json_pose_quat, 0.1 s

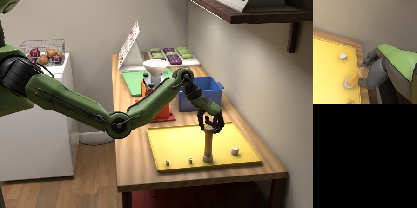R 605 -507 148, 0 0 -100, 49 -87 0, 29, tips 15 23 124, 24 67 125, 6 68 125, -10 40 63. Base. Camera -291 -1269 763, 59 70 -40, 76 -64 -1
{"arm": {"position": [0.605, -0.507, 0.148], "rotation": [0.001, -0.968, -0.252, -0.001], "gripper": 0.029, "thumb": [0.015, 0.023, 0.124], "index": [0.024, 0.067, 0.125], "middle": [0.006, 0.068, 0.125], "ring": [-0.010, 0.040, 0.063]}, "base": [0.000, 0.000, 0.000]}

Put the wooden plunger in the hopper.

{"arm": {"position": [0.604, -0.507, 0.165], "rotation": [0.001, -0.967, -0.257, 0.000], "gripper": 0.014, "thumb": [0.017, 0.044, 0.119], "index": [0.023, 0.056, 0.122], "middle": [0.005, 0.059, 0.122], "ring": [-0.010, 0.040, 0.060]}}
